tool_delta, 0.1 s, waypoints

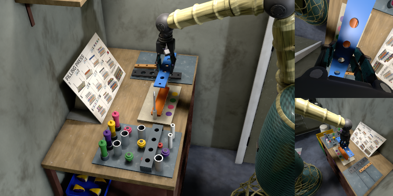R 58 912 1265, 1 100 -1, -97 1 25, 52. Camera 1140, -2 66 75, 100 3 0

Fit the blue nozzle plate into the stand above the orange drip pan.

R530518510499500500494
